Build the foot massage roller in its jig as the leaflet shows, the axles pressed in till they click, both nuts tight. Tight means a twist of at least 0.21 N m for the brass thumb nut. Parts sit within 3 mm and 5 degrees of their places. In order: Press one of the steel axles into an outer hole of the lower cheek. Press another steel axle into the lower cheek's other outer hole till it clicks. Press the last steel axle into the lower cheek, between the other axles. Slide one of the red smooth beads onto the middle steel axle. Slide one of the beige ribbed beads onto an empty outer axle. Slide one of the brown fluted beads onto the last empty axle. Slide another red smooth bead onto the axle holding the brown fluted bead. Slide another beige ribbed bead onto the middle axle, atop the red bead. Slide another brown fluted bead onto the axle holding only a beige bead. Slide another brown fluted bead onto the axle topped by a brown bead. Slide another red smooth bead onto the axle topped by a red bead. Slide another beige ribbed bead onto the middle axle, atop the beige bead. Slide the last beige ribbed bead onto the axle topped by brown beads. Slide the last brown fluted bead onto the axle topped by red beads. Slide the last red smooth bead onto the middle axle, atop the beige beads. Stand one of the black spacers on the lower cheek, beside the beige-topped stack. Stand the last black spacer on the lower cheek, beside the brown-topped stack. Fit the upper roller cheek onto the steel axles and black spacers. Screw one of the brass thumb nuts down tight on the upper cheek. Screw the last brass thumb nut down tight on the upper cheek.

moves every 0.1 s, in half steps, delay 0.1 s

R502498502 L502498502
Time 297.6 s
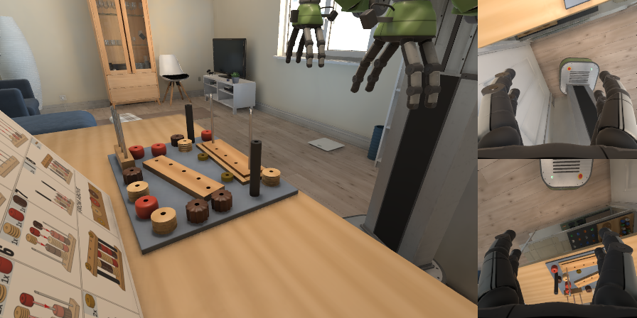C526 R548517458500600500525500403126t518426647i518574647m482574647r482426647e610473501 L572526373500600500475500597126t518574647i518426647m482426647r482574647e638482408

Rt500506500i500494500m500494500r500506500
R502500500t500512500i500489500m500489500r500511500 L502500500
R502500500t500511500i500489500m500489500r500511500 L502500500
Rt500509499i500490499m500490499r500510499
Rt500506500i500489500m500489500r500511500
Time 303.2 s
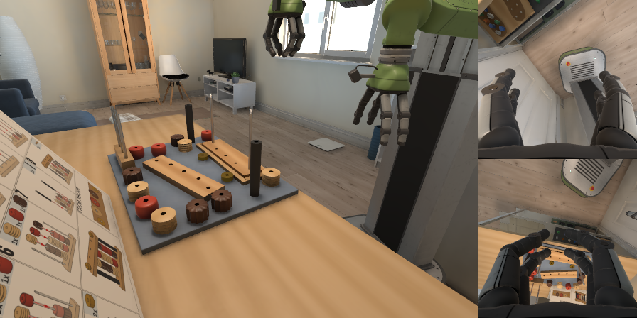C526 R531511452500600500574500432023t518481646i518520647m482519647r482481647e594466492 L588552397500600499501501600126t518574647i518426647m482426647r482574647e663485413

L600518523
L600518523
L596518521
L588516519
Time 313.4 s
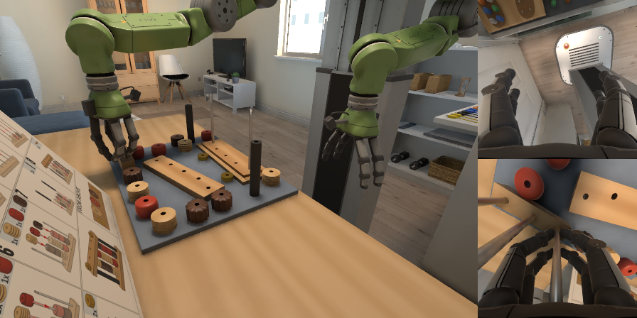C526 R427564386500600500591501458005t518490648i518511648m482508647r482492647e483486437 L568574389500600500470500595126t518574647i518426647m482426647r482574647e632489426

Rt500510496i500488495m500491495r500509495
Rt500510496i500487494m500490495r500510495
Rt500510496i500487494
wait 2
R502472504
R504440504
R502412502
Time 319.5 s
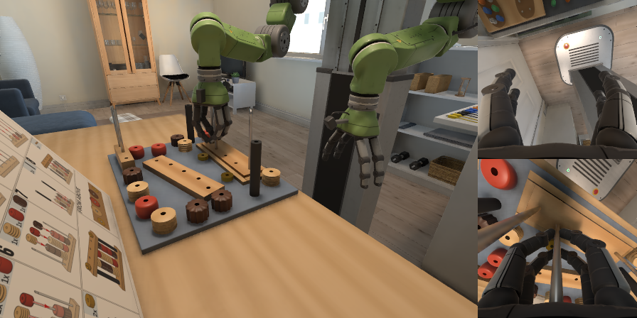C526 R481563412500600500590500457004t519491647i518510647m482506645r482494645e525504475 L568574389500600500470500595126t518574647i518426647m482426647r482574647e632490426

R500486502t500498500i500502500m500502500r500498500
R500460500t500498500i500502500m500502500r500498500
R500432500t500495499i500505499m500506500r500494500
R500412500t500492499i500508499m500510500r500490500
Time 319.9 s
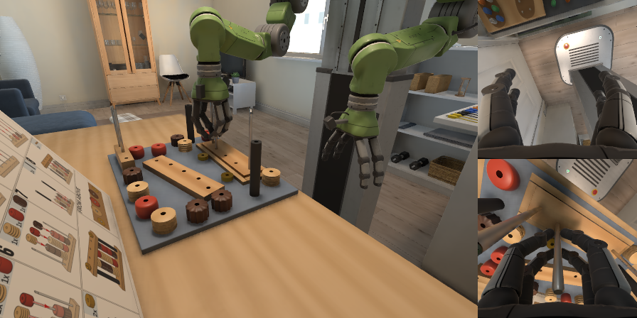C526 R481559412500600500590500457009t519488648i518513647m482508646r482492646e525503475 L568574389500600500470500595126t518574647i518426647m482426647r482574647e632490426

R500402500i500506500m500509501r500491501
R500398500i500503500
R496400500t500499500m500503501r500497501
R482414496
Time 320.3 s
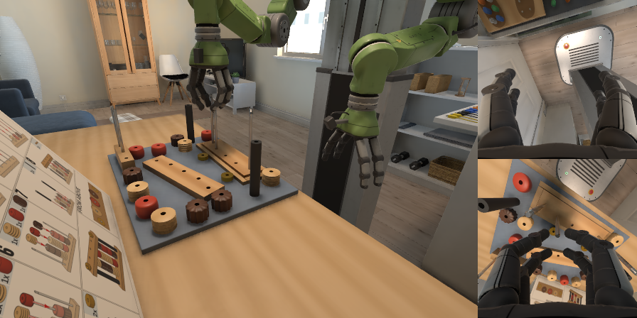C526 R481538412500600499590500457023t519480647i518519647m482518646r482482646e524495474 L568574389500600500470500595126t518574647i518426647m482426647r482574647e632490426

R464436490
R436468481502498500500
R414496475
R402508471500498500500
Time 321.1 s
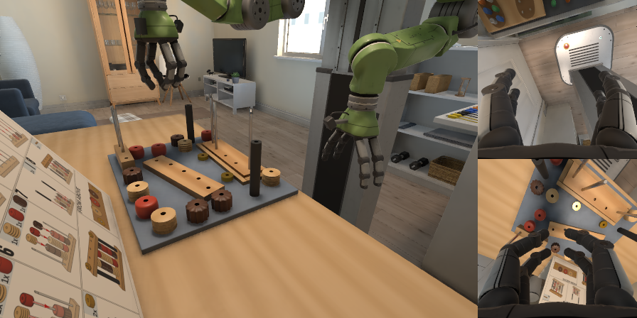C526 R451526404501600501591499459023t519480647i518519647m482519647r482481647e503484456 L568574389500600500470500595126t518574647i518426647m482426647r482574647e632490426

R402510473
R412512475498498504500
R426514479
R446516485
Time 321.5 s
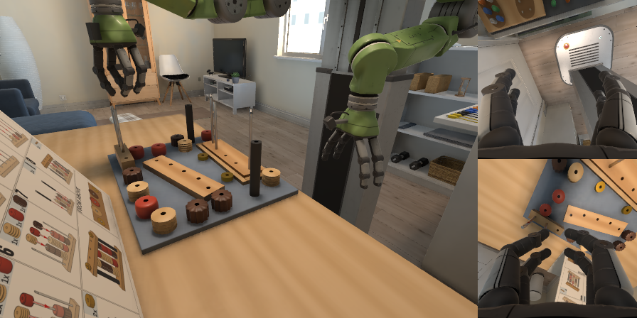C526 R428529397501600501592499460023t519480647i518519647m482519647r482481647e485479444 L568574389500600500470500595126t518574647i518426647m482426647r482574647e632490426

R466516492
R486510496
hold
hold
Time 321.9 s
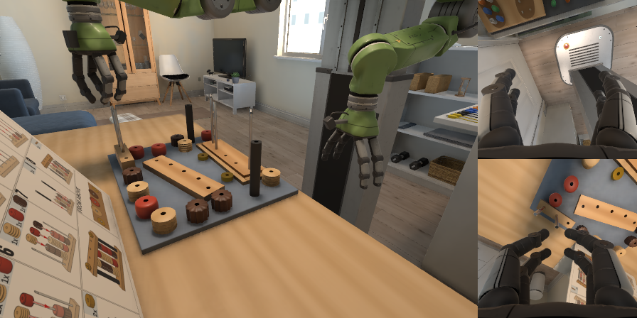C526 R422532395501600500592499460023t519480647i518519647m482519647r482481647e481478443 L568574389500600500470500595126t518574647i518426647m482426647r482574647e632490426

hold
hold
R500522502t500503500i500497500m500497500r500503500
R500544504t500502499i500497499m500497499r500503499
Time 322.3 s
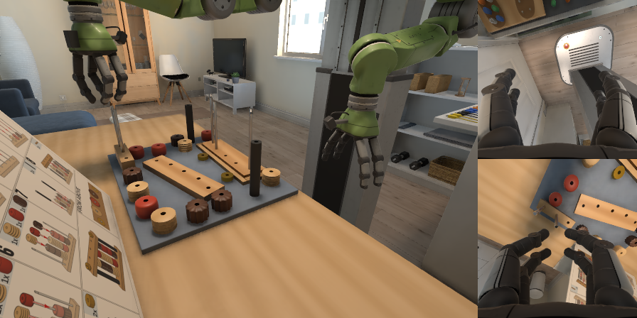C526 R422532395500600500592500460023t519480647i518519647m482519647r482481647e481479443 L568574389500600500470500595126t518574647i518426647m482426647r482574647e632490426

R500570504t500506498i500492497m500491497r500509497
R502590502t500501500i500499500m500499500r500501500
R502596502t500503500i500496499m500496499r500504499
R502588500t500499501i500502501m500502501r500498501
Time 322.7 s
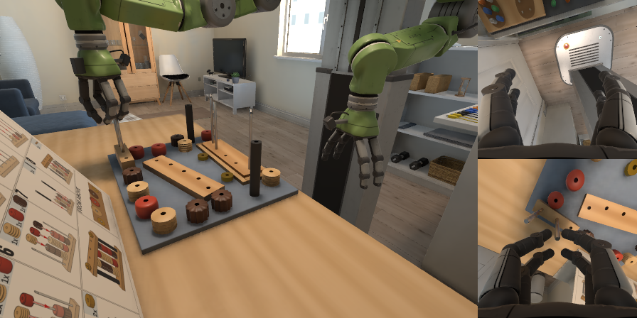C526 R421547395500600500592500461013t519485645i518514645m482513645r482487645e482484443 L568574389500600500470500595126t518574647i518426647m482426647r482574647e632490426

R502564500t500501500i500499500m500498500r500502500
R502540502t500499500i500502501m500502501r500498501
R500524502t500500501i500501501m500502501r500498501
R502516502
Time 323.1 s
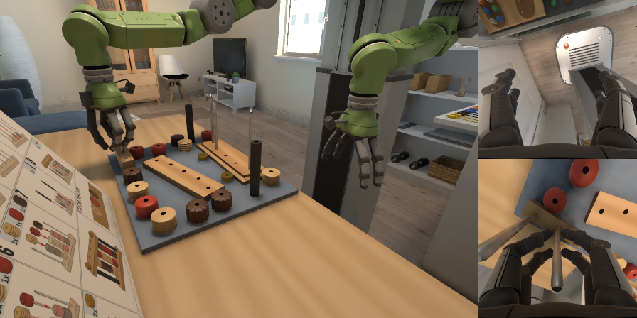C526 R421562395500600500592500460014t519485646i518514646m482513646r482487646e481488443 L568574389500600500470500595126t518574647i518426647m482426647r482574647e632490426

R502508502
hold
R502504502
hold
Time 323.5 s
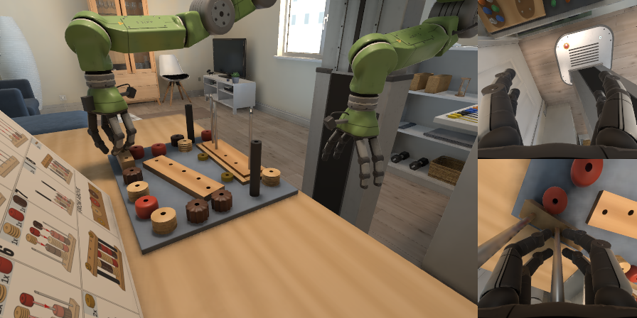C526 R421564395500600500592500460015t519485647i518515646m482515647r482485647e481488443 L568574389500600500470500595126t518574647i518426647m482426647r482574647e632490426

Rt500504500i500498500m500497500r500503500
Rt500506500i500495500m500495500r500505500
R504504504t500506500m500495500r500505500
Rt500506500i500495500m500495500r500505500
Rt500501499i500495500m500495500r500505500
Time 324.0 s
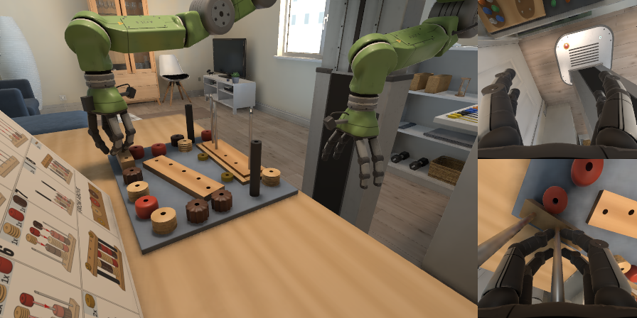C526 R421564395500600500592500460006t519490647i518512647m482511647r482489647e481488443 L568574389500600500470500595126t518574647i518426647m482426647r482574647e632490426

Ri500500499m500495500r500505500
Rt500505498i500497499m500498499r500502499
Rt500509497i500492496m500494496r500506496
Rt500512496i500487495m500490494r500510494
R504500504
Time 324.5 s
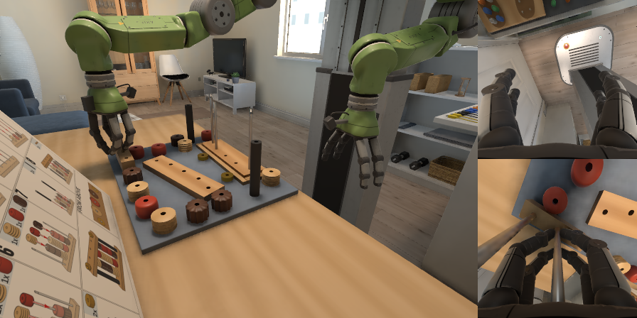C526 R421564395500600500592500460004t519491647i518511647m482507646r482493646e481488443 L568574389500600500470500595126t518574647i518426647m482426647r482574647e632490426

R504478504t500510496m500491496r500509496
R502448502
R504418502
R508406502
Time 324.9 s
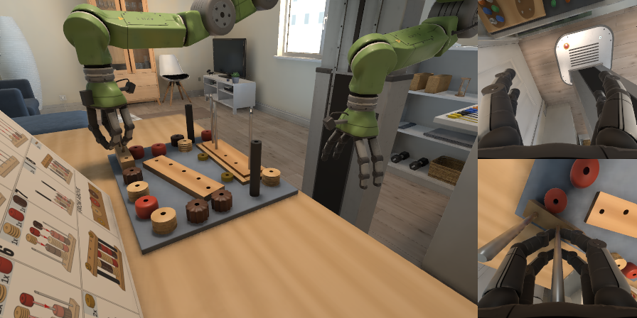C526 R421557395500600500592500460003t518492647i518511647m482506645r482494645e482487444 L568574389500600500470500595126t518574647i518426647m482426647r482574647e632490426

R524418500502508500500
R544440499502520498500
R570470499500532498500
R590494497500540498500
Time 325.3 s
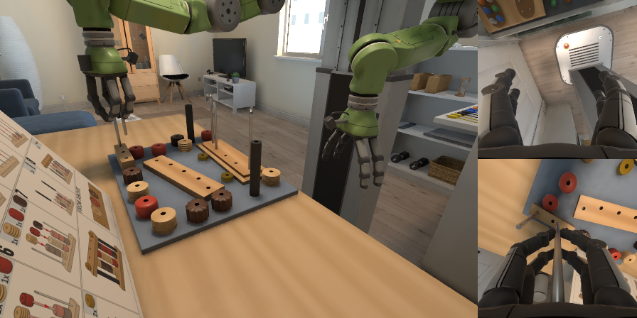C526 R428541395499600499587500451003t519492647i518511647m482506645r482494645e489488446 L568574389500600500470500595126t518574647i518426647m482426647r482574647e632490426

R600506497502542498500
R602508497502542498500
R602508497500544498500
R602508497500544498500
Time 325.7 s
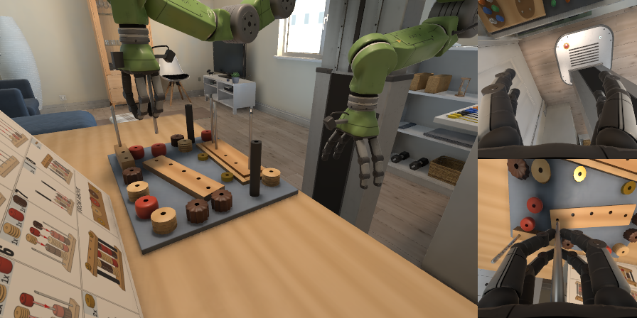C526 R450542395499600500567500426003t519492647i518511647m482506645r482494645e503496452 L568574389500600500470500595126t518574647i518426647m482426647r482574647e632490426

R600508497502544498500
R600510499502544498500
R600510499500544498500
R598508497500544498500
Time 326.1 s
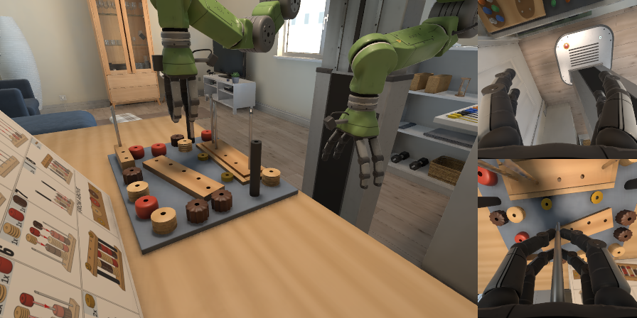C526 R469544394499600500543500410003t519492647i518511647m482506645r482494645e512500456 L568574389500600500470500595126t518574647i518426647m482426647r482574647e632490426

R586508497500538498500
R574508499500532498500
R556504499500524498500
R536502500500516498500
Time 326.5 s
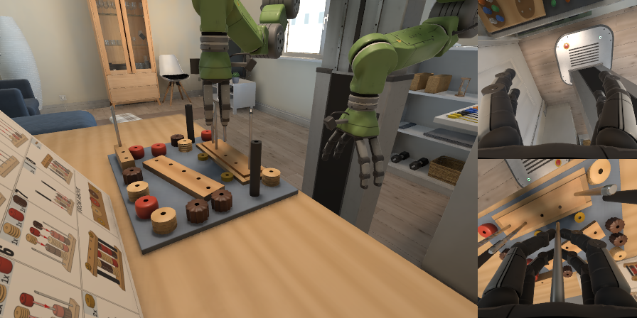C526 R488545394499600500515500401003t519492647i518511647m482506645r482494645e520504461 L568574389500600500470500595126t518574647i518426647m482426647r482574647e632490426

R518502500500508498500
hold
hold
Ri500487494
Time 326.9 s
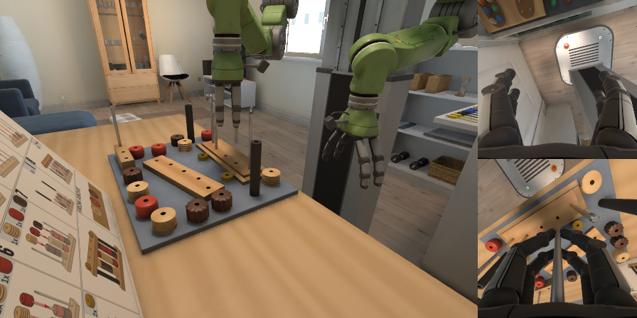C526 R493546394499600500508500400003t519492647i518511647m482506645r482494645e521505462 L568574389500600500470500595126t518574647i518426647m482426647r482574647e632490426

hold
hold
R500520502
R498542502
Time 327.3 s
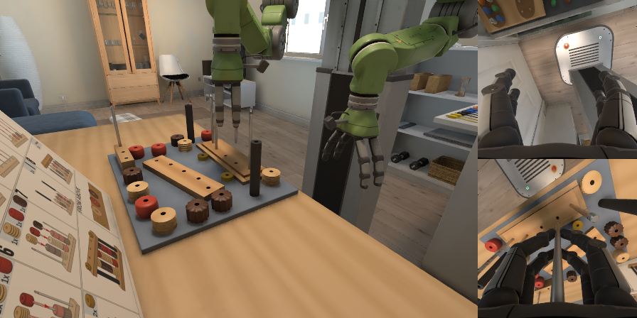C526 R493548394500600500508500400003t519492647i518511647m482506645r482494645e521506462 L568574389500600500470500595126t518574647i518426647m482426647r482574647e632490426

R498550502
R500548502
R500534500
R500522502
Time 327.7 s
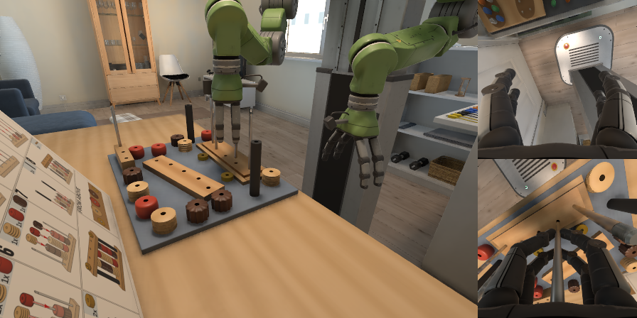C526 R493557394500600501508501400003t519492647i518511647m482506645r482494645e521509463 L568574389500600500470500595126t518574647i518426647m482426647r482574647e632490426

R500518502
R500514502
R500508502
R500502500
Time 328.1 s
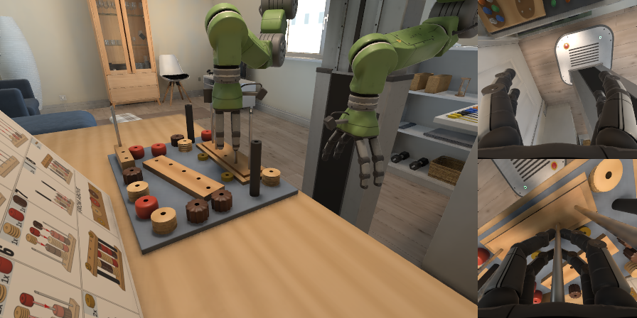C526 R493561394500600500508500400003t519492647i518511647m482506645r482494645e522510464 L568574389500600500470500595126t518574647i518426647m482426647r482574647e632490426

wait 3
R502500502
R502504500
R502510500
R500514502
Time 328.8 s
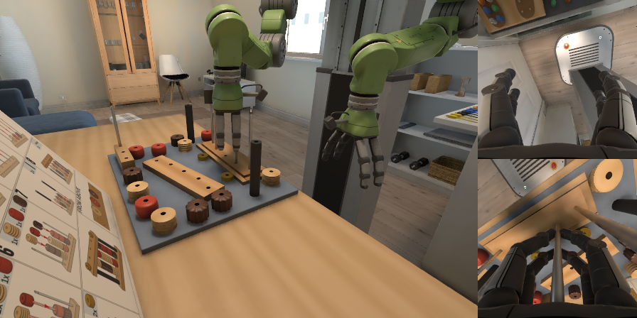C526 R493562394500600500508500400003t519492647i518511647m482506645r482494645e522511464 L568574389500600500470500595126t518574647i518426647m482426647r482574647e632490426

R500516502
hold
hold
hold
